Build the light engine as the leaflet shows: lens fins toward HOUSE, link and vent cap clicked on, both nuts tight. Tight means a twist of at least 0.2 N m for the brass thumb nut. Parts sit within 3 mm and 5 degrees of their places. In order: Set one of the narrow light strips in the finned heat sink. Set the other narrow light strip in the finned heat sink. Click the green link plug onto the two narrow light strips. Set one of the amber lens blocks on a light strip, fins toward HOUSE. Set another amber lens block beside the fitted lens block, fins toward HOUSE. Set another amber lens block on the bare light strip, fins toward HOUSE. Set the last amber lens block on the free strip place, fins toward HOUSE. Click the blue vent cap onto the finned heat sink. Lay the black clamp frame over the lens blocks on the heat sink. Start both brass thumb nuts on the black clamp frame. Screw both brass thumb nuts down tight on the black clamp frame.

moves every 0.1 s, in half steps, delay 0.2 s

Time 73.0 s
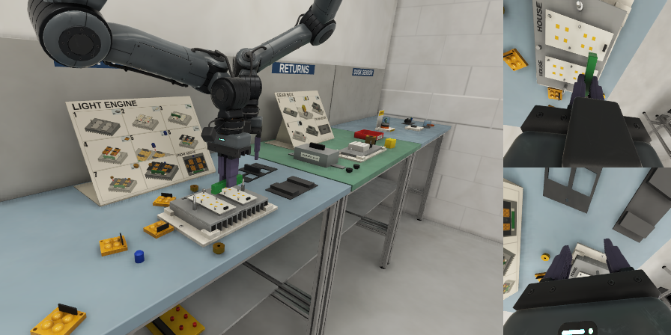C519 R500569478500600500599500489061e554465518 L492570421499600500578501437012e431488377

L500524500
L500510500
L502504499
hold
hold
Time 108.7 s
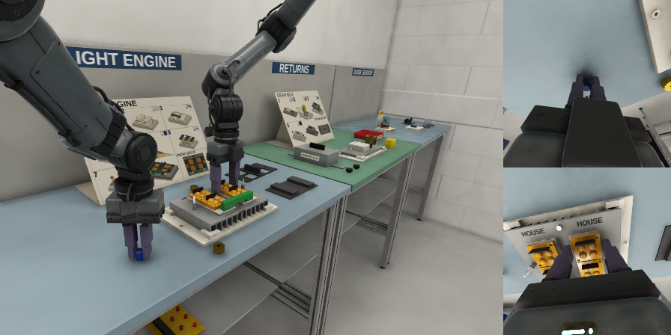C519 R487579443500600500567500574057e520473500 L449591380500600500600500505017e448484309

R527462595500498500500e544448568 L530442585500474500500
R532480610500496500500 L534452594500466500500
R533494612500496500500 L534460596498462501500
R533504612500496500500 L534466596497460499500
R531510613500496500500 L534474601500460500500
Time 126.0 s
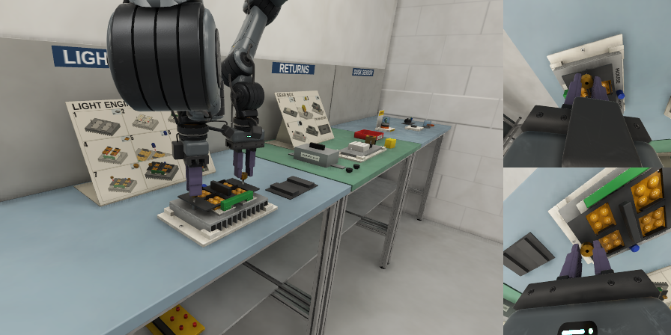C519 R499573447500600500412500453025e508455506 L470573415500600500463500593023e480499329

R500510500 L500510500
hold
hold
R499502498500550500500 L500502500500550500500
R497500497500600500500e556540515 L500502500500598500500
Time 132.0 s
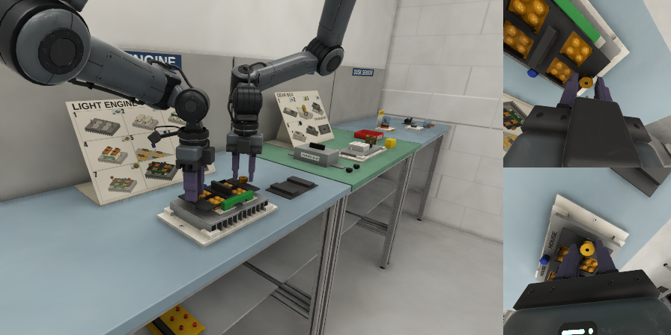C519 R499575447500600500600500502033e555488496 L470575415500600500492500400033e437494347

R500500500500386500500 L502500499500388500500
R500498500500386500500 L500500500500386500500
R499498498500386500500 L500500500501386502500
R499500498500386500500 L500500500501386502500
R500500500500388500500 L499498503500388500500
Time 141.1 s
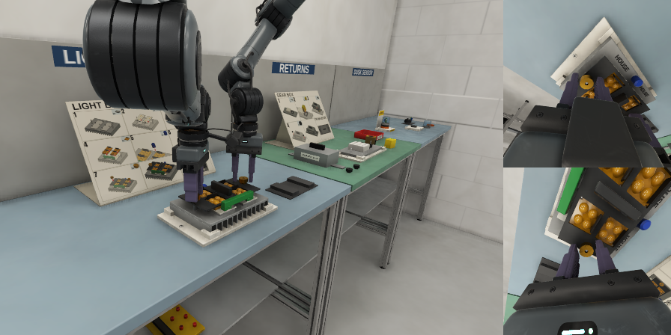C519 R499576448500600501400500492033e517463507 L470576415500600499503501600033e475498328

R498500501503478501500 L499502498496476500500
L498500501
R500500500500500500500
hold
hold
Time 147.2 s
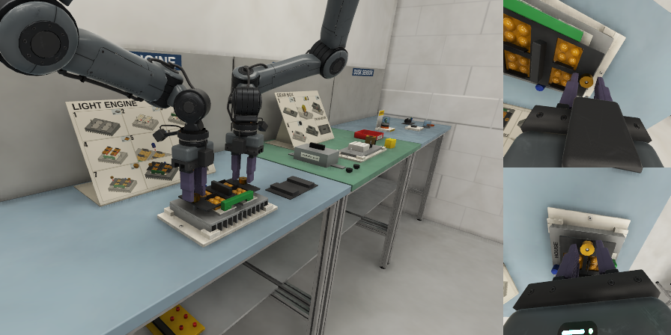C519 R499576447500600500595500470033e559490492 L470576415500600500460500408033e430490352

R499500498500386500500 L502500499500386500500
R500500500500386500500 L500500500501386502500
R500498500500388500500 L500500500501388502500
R500498500500386500500 L501500502500388500500
R499500498500386500500 L500500500500386500500
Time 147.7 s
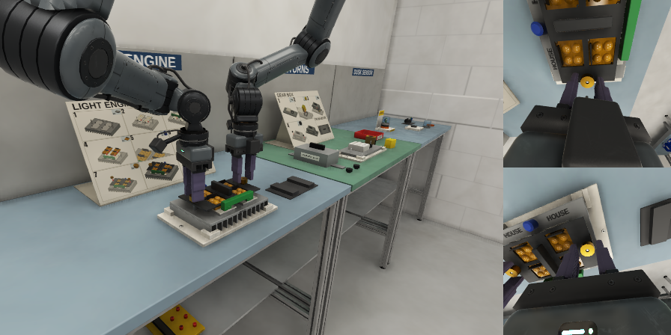C519 R499576447500600500570500571033e548483501 L470576415500600500564500423033e446497341

R500500500500386500500 L500500500500386500500
R499500498499386498500 L500498500500388500500
R500500500500386500500 L501498502501388502500
R498500501500386500500 L500500500501388502500
R501500502500388500500 L500500500501388502500
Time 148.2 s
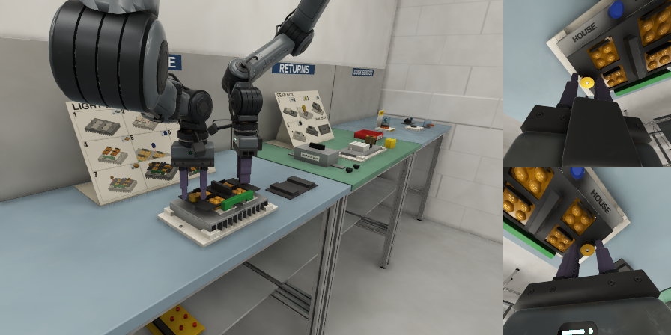C519 R499576447500600500467500595033e535475506 L470576415501600499597500523033e465499332

R500500500500388500500 L498498501501388502500
R500498500500386500500 L499498503501388502500
R499498498500386500500 L500500500500388500500
R500500500500386500500 L501500502502386499500
R502500499500394500467 L500500500501394502467
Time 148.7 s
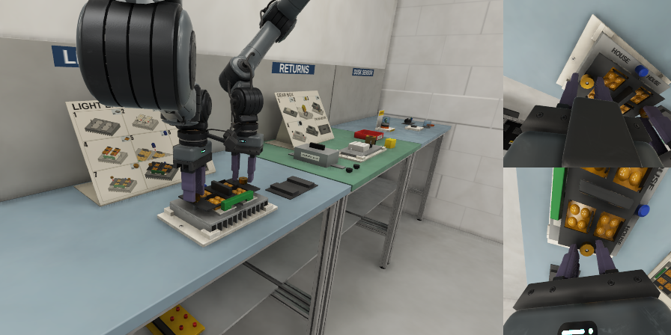C519 R499576447500600500401500514033e521465508 L470576415500600499524501597033e473498328

R505498487499434498500 L493498505499434503500
R498500501502478499500 L500502500498478501500
hold
hold
hold
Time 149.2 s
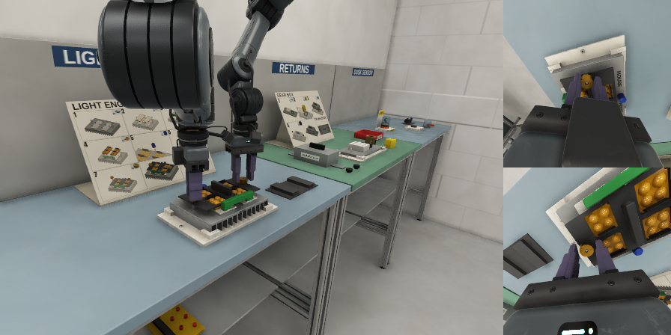C519 R499576447500600500412500453031e510458506 L470576415500600500462500593023e478498328

hold
hold
R498500501500550500500 L500500500500550500500
R498500501500600500500 L501500502500600500500
R498500501501614502500 L500500500500616500500e470502500
R496500502501618502500 L502500499500618500500
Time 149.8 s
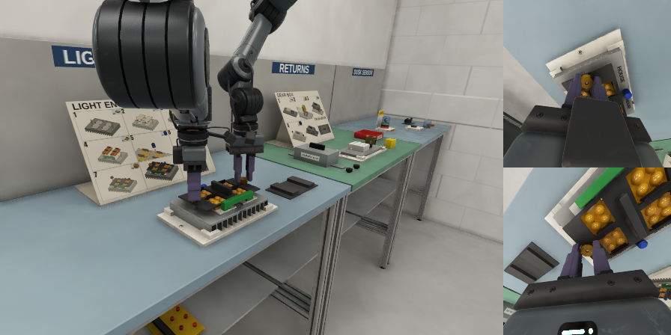C519 R499576447500600500402500478023e512460506 L470576415500600500488500599023e477498328

R496500502498620494500 L500500500502620504500
R498500501499616498500 L502500499500614500500
R501500502500614500500 L502500499500614500500
R500500500500614500500 L500500500500616500500
R500500500500616500500 L499500498500616500500e449500524
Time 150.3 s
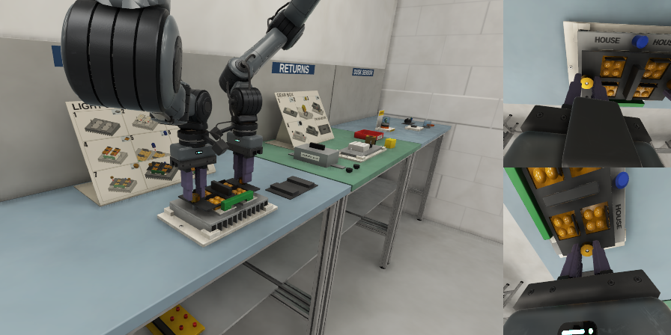C519 R499576447501600500437500578023e528470508 L470576416500600500584500554023e470499330

R500500500501616502500 L499500498501614502500
R500500500501614502500 L499500498501614502500
R500500500500614500500 L499500498501614502500
R500500500500614500500 L497500499501614502500
R500500500500614500500 L497500499499614503500
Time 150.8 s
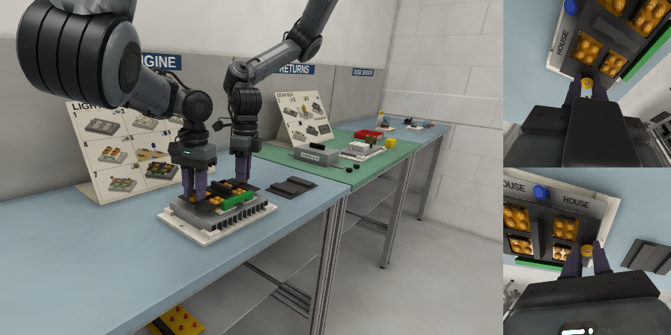C519 R499576447500600500542500591023e542479504 L470576416501600500585500448023e456499336

R499500498498614501500 L497500499501614502500
R499500498500616500500 L498500501501614502500
R499500498500616500500 L496500502501614502500
R499500498499614503500 L496500502500612500500
R497500499499614503500e537522465 L496500502500614500500
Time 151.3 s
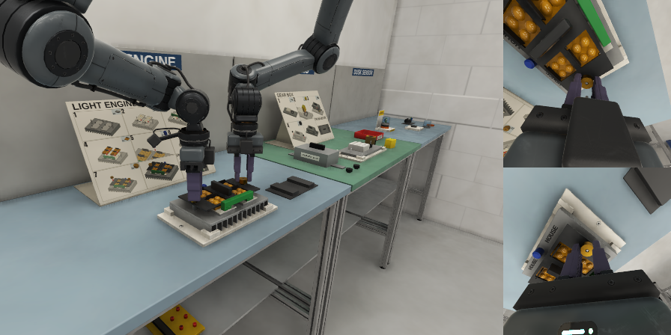C519 R499576447501600500600499502023e554487497 L470576415500600500491500400023e437494347

R497500499500616500500 L496502502501614502500
R497500499500616500500 L497502503503614501500
R496500500501616502500 L497502503502614499500
R496500500501616502500 L499502503500614500500
R496500500499616503500 L499502503500616500500
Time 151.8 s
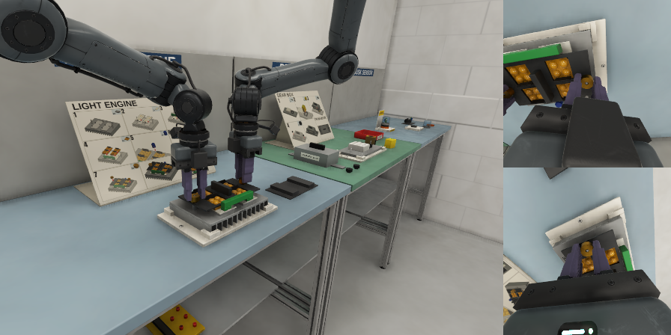C519 R499576447501600500547500412023e565494485 L470576415500600500407500463023e424487358

R496500502499616503500 L499502503502616499500
R496500502501616502500 L499502503502616499500
R496500502500616500500e532504443 L501502502500616500500
R497500503500612500500 L501502502500612500500
R497500503501598502500 L501502502500598500500e488476538
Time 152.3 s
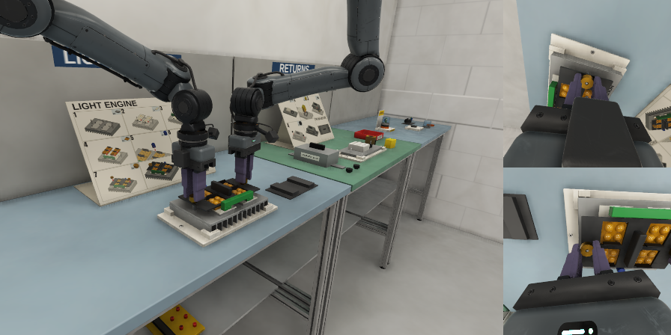C519 R499576447500600500442500419023e577498467 L470576415500600500425500567023e415478370

R497500503501580502500 L501502502500580500500
R497500503500560500500 L503500501500560500500
R499500503500544500500 L503500501500544500500
R500500500501524502500 L503500501500524500500
hold
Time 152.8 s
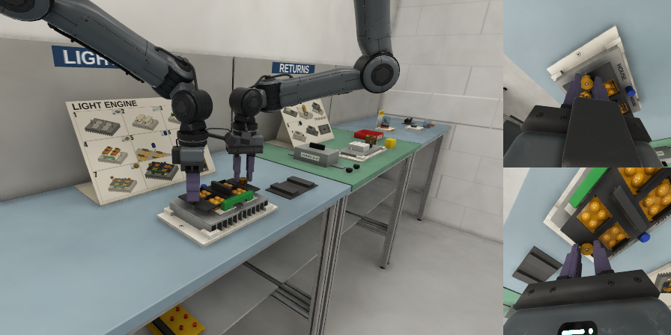C519 R499576447501600500402501482025e583499456 L469576415499600500491500600025e412472380

L502500499500504500500
hold
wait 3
R499500498500502500515 L502500499500502500515
hold
hold
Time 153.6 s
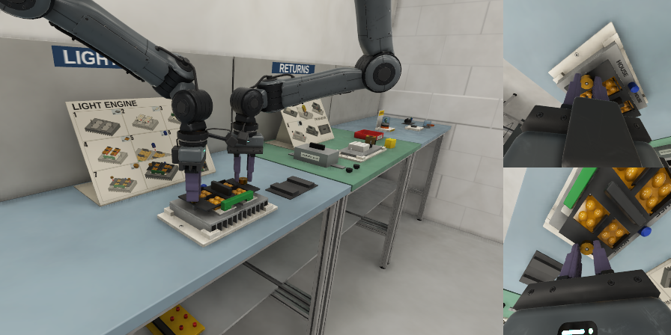C519 R499576447500600500401500488025e584498456 L469576415500600500498500600024e412471381

hold
hold
hold
hold
hold
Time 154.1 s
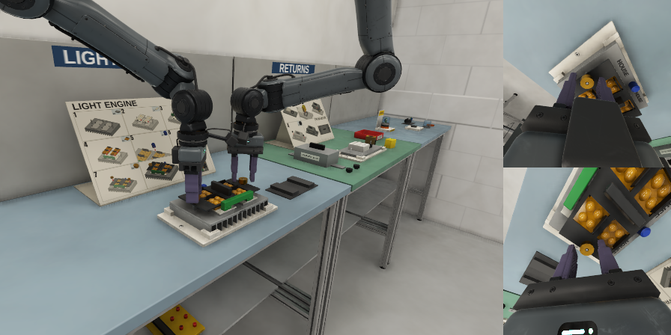C519 R499576447499600500401499488040e584498457 L470576415500600500499500600039e412471381

R500488500499500498500 L501488502
R499466498499498498500 L500466500501498502500
R499448498499482498500 L500448500501480502500
R499436498499454498500 L498436501500452500500
R502434499502434499500 L498434501500432500500
R502436499502426499500 L498436501498426501500e493488503
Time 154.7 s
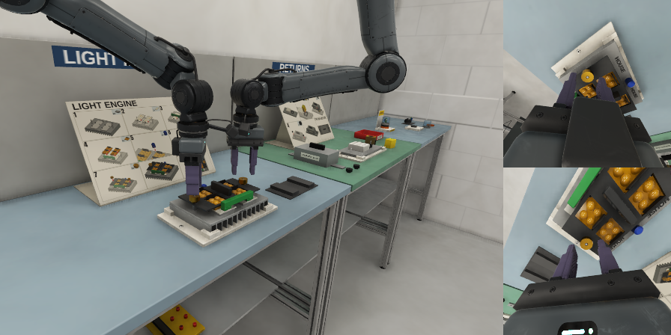C519 R499569447499600500402499481040e585498450 L470569415500600500492500600039e410469380

R501444502501436497500e468496405 L501444502498436501500e488470529
R500456500501456497500e468494420 L498454501499454503500e487462536
R500470500501474497500e480494454 L499470498501474502500e491472525
Re492498482 L502488499500490500500
R500498500500498500500
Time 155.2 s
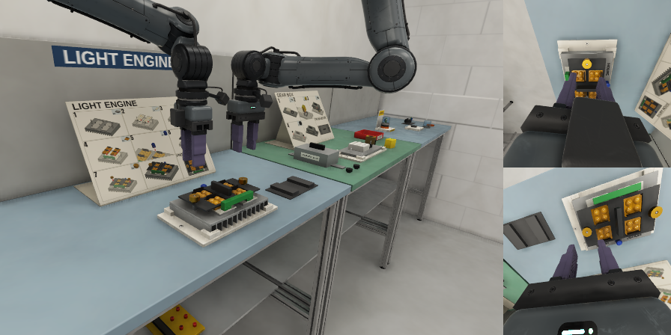C519 R499553447499600500428499431040e580497427 L469552415500600500438500579039e407463383

hold
hold
hold
hold
hold
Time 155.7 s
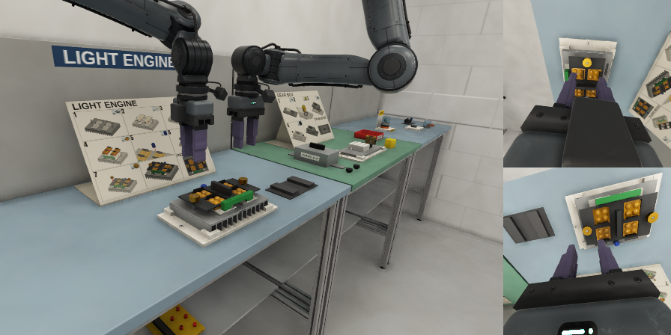C519 R499551447500600500431500427040e579497425 L470551415500600500435500576039e406461384

hold
hold
hold
hold
hold
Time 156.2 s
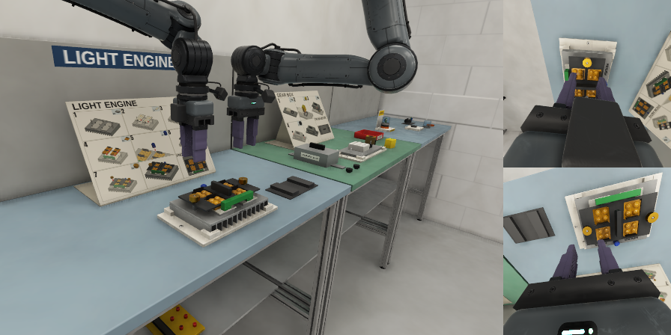C519 R499551447500600500431500427040e579497425 L470551415500600500435500576039e406461384

done
